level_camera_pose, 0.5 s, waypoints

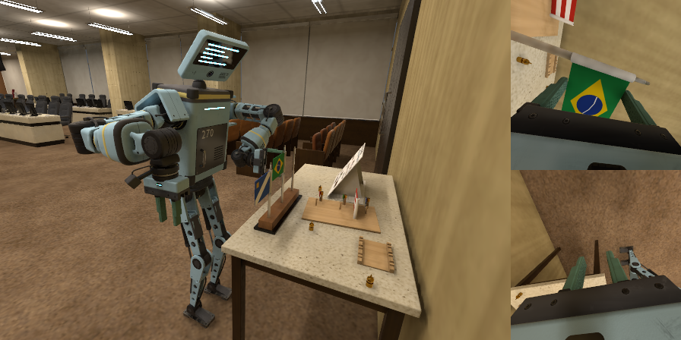R -225 330 581, 0 100 0, -92 0 40, 38. L 118 310 1063, 91 0 -41, 5 -99 11, 99. Base. Camera 568, 1 31 95, 100 -2 0
R444582395500600500408500540038 L529577516591500459505401511099 B500500500

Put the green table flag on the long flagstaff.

L529578516591500459505401511110
